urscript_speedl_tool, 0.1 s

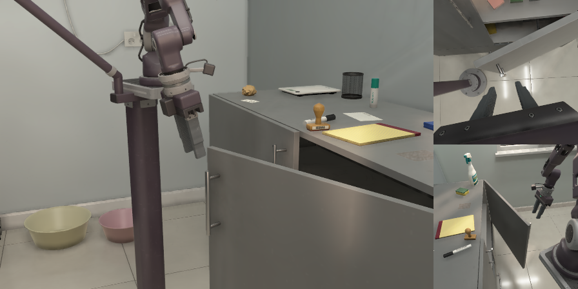R -56 291 1041, 21 97 12, 49 1 -87, 45. Camera 1168, 0 26 97, 100 1 0

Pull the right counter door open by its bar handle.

speedl(in_tool([0.011, -0.002, 0.091, 0.05, 0.07, -0.23]), a=5)
rq_move(151)
